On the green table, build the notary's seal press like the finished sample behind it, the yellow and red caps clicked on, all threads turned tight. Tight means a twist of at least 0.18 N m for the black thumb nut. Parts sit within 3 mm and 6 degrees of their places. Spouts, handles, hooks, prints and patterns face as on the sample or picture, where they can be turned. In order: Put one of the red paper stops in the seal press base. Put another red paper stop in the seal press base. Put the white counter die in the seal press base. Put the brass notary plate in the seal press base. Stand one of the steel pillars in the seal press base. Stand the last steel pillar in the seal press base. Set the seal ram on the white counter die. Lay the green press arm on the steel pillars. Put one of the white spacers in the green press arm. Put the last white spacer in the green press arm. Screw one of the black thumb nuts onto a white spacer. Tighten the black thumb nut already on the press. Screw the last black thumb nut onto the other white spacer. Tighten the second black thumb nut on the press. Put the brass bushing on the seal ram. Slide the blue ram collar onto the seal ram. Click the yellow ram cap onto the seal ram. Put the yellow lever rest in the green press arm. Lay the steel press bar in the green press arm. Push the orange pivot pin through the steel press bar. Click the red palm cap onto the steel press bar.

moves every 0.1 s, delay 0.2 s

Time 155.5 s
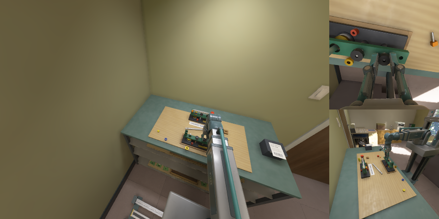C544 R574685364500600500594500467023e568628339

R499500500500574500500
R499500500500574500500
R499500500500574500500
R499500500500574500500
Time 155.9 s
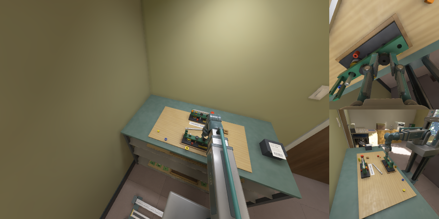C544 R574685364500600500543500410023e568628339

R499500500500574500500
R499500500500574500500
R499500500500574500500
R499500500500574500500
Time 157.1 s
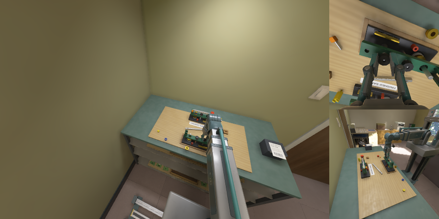C544 R574685363501600500400501501023e568628339

hold
R500500501500499501512
hold
hold
hold
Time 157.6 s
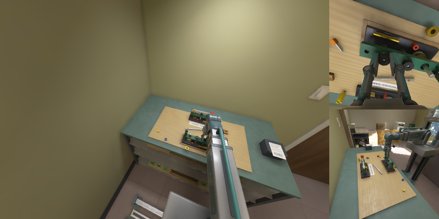C544 R574685363500600500400500502023e568628339

R500500500
R500500500500500500500
R500500500500497500500
R500500500500478500500
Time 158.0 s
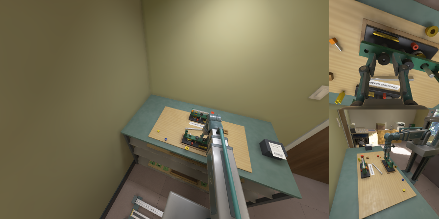C544 R574685364500600500400500502036e568628339

R500500500500457500500
R500500500500440500500
R500500500500431500500
R500500500500428500500
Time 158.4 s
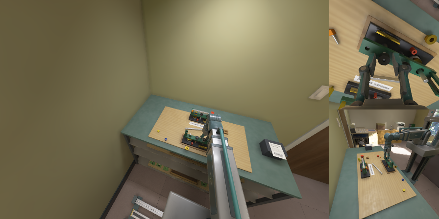C544 R574685364500600500405500468036e568628339

R500500500500427500500
R500500500500426500500
R500500500500426500500
R500500500500426500500
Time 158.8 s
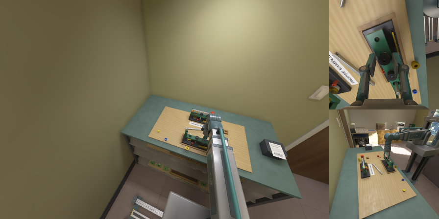C544 R574685364500600500454500411036e568628339

R500500500500426500500
R500500500500426500500
R500500500500426500500
R500500500500426500500
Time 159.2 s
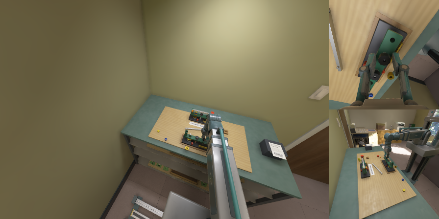C544 R574685364500600500530500405036e568628339

R500500500500426500500
R500500500500426500500
R500500500500426500500
R500500500500426500500
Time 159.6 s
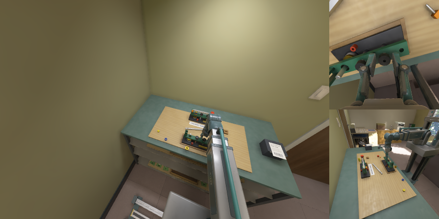C544 R574685364500600500589500454036e569628339

R500500500500426500500
R500500500500426500500
R500500500500426500500
R500500500500427500500
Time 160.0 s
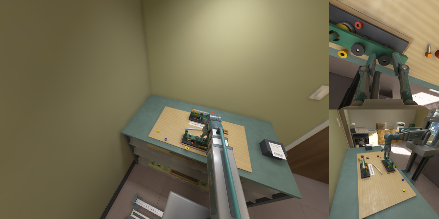C544 R574685364500600500595500531036e569628339

R500500500500427500500
R500500500500426500500
R500500500500426500500
R500500500500426500500
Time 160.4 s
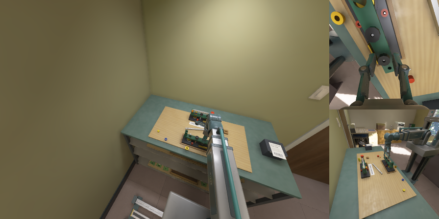C544 R574685364500600500546500589036e569628339

R500500500500426500500
R500500500500426500500
R500500500501426500500
R500500500501426500500
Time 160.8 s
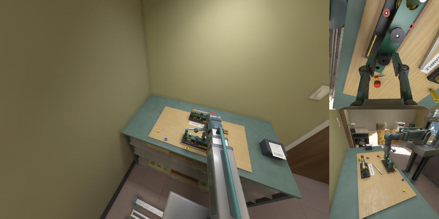C544 R574685364500600500470500595036e568628339

R500500499500430500500
R500500500500448500500
R500500500500469500500
hold
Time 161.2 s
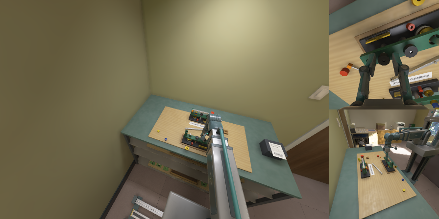C544 R574685364500600500414500550036e568628339

R500500500500495500464
hold
hold
hold
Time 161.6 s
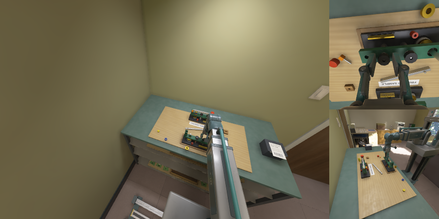C544 R574685364500600500408500540035e568628339

hold
hold
R499500500500504500500
R499500500500522500500
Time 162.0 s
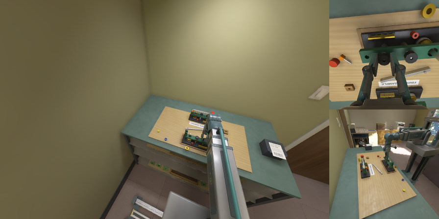C544 R574685364500600500408500540025e568628339

R499500500500543500500
R499500500500560500500
R499500500500569500500
R499500500500573500500
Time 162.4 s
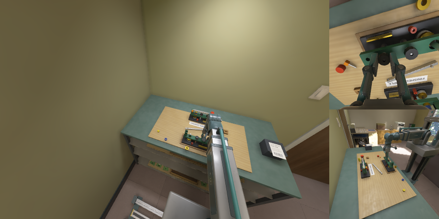C544 R574685364500600500426500568025e568628339

R499500500500574500500
R499500500500575500500
R499500500500575500500
R499500500500575500500
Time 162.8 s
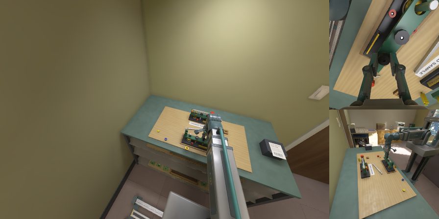C544 R574685364500600500494500600025e568628339

R499500500500574500500
R499500500500574500500
R499500500500575500500
R499500500500575500500
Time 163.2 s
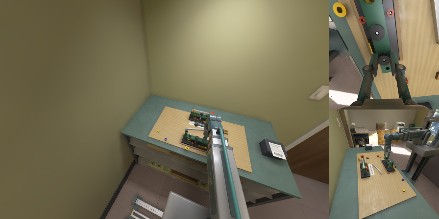C544 R574685363500600500566500575025e568628339

R499500501500575500500
R499500501500575500500
R499500501500575500500
R499500501500574500500
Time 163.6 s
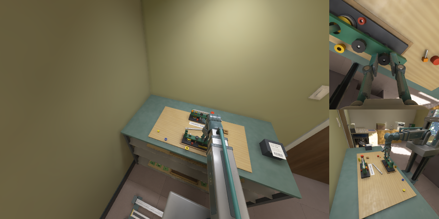C544 R574685363500600500600500506025e568628339

R499500501500574500500
R500500501500574500500
R500500500500575500500
R500500500500575500500
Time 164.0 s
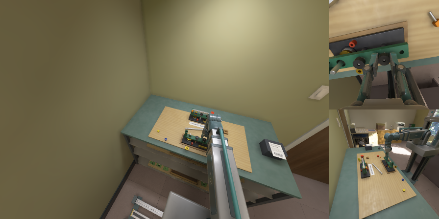C544 R573685364500600500575500434025e568628339

R500500500500575500500
R500500500500574500500
R500500500500574500500
R500500500500574500500
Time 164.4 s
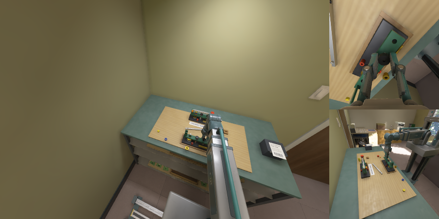C544 R574686363500600500505500400025e568628339

R500500500500574500500
R500500500500574500500
R500500500500574500500
R500500500500574500500
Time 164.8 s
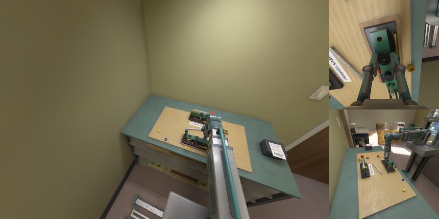C544 R574686364500600500433500426025e569628339

R500500500500570500500
R499500500500552500500
R499500500500531500500
hold
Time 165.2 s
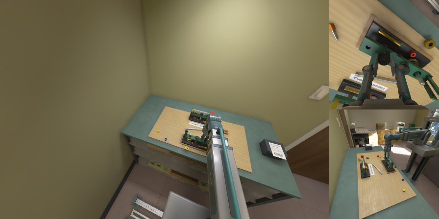C544 R574686364500600500401500490025e568628339

hold
hold
hold
R499500500500500500510
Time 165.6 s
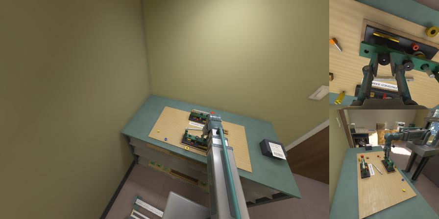C544 R574686364500600500400500502025e568628339

hold
hold
hold
R501500500500496500500
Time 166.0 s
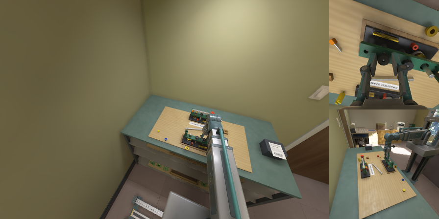C544 R573686364500600500400500502035e568628339

R501500500500478500500
R501500500500457500500
R500500500500440500500
R500500500500431500500
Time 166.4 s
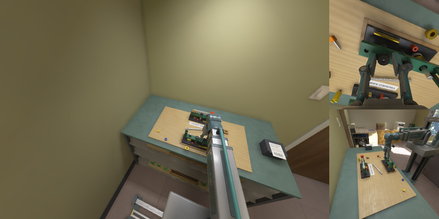C544 R574686364500600500401500485035e568628339

R500500500500428500500
R500500500500426500500
R500500500500426500500
R500500500500426500500
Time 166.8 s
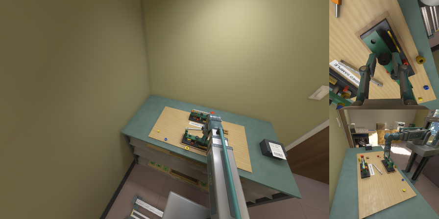C544 R574686364500600500438500422035e568628339

R500500500500426500500
R500500500500426500500
R500500500500426500500
R500500500500426500500
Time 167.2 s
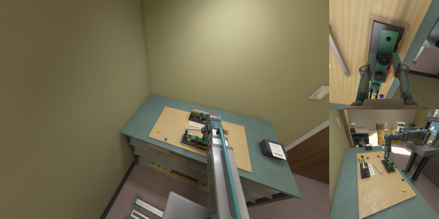C544 R574686364500600500511500401035e568628339

R500500500500426500500
R500500500500426500500
R500500500500426500500
R500500500500426500500
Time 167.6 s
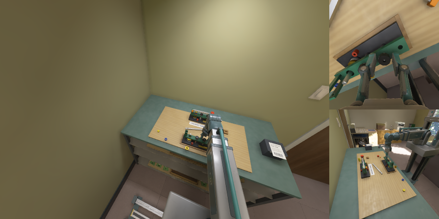C544 R574686364500600500578500438035e568628339

R500500500500427500500
R500500500500427500500
R500500500500426500500
R500500500500426500500
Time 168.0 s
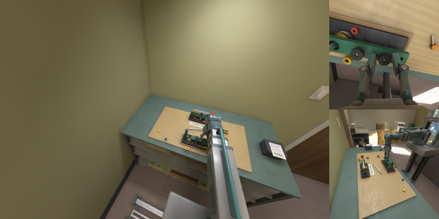C544 R574686364500600500599500511035e568628339

R500500500500426500500
R500500500500426500500
R500500500500426500500
R500500500500426500500
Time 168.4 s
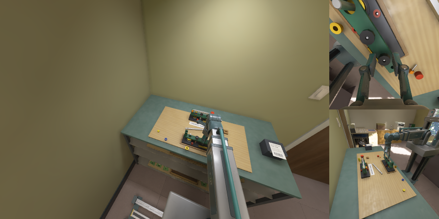C544 R574686364500600500562500578035e568628339

R500500500500426500500
R500500500500426500500
R500500500500426500500
R500500500500426500500
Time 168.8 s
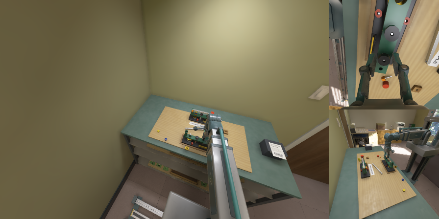C544 R574686364500600500489500599035e568628339

R500500500500426500500
R500500500500430500500
R500500500500448500500
hold
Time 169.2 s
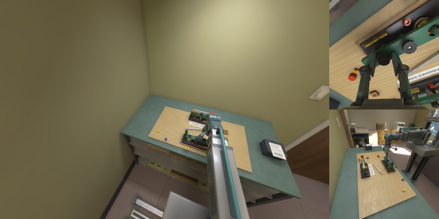C544 R574686364500600500422500563035e568628339

hold
R500500500500495500465
hold
hold
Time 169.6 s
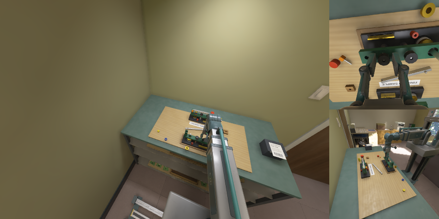C544 R574686364500600500408500540035e568628339

hold
hold
hold
R499500500501504500500
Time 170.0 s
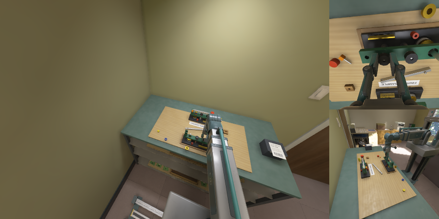C544 R574686364500600500408500540024e568628339

R499500500501521500500
R499500500501542500500
R499500500501559500500
R499500500501568500500
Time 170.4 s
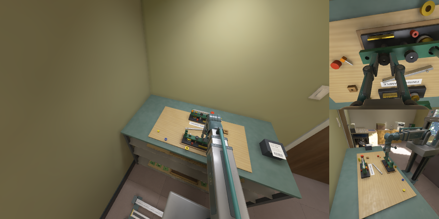C544 R574686363500600500416500554023e568628339

R499500500501571500500
R499500500501572500500
R499500500501573500500
R499500500501573500500
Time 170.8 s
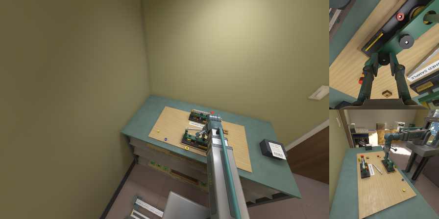C544 R574686363500600500473500596023e568628339

R499500500501573500500
R499500500501573500500
R499500500501573500500
R499500500501573500500
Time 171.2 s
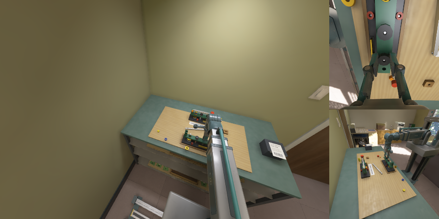C544 R574686363500600500547500588023e568628339

R499500500501573500500
R499500500501573500500
R499500500501573500500
R499500500501573500500
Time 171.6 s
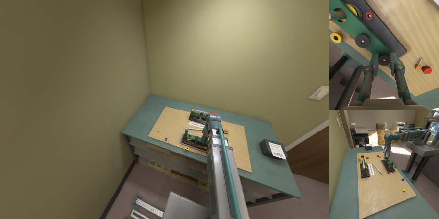C544 R574686363500600499595500531023e568628339

R499500500500573499500
R499500500500573499500
R499500500500573499500
R499500500500573499500
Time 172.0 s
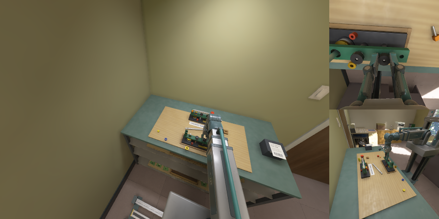C544 R574686363499600500590500456023e568628339

R499500500500573499500
R499500500500573499500
R499500500500573499500
R499500500500570499500
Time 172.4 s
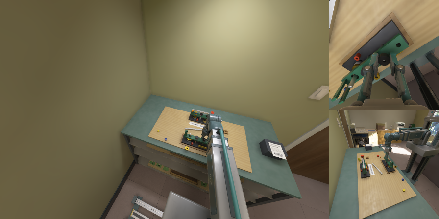C544 R573686364499600500534500406023e569628339

R499500500500552500500
hold
hold
R499500500499506500500
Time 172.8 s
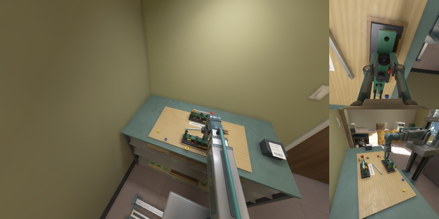C544 R574686363500600500475500403023e568628339

hold
hold
hold
R499500500499516500500
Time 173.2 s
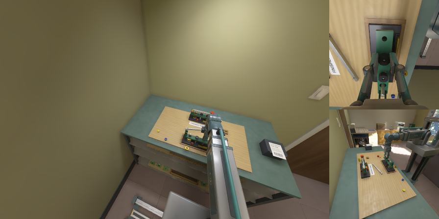C544 R574686364500600501471501404023e568628339

R499500500499528500500
R499500500499528500500
hold
hold
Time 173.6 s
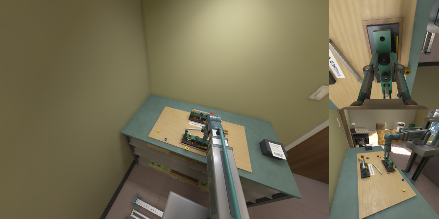C544 R574686364500600501454501411023e568628339

hold
hold
hold
R499500500499502500512
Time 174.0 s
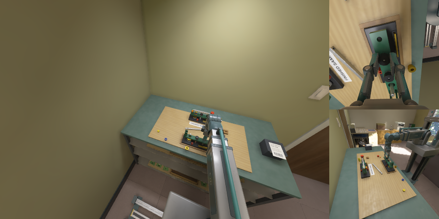C544 R574686364500600501448501414023e568628339

hold
hold
hold
hold
hold
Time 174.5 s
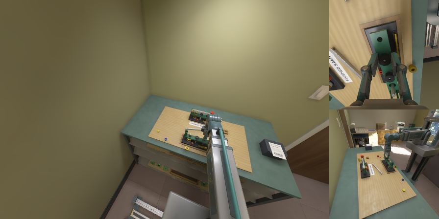C544 R573686364500600500447500415035e568628339

R501499501
R500494500
R499488500500500500505
R495480499
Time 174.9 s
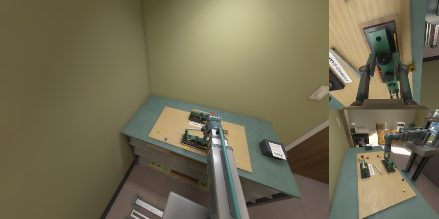C544 R573686363500600500447500415035e568628339

R489475497500498500500
R476478493500496500500
R462485489500493501500
R449494486500490501500
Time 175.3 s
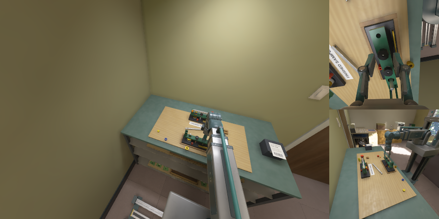C544 R572680363500600500448500415040e566623338

R442501484500489500500
R444511485500489500500
R449523486500491500500
R459535489500492501500
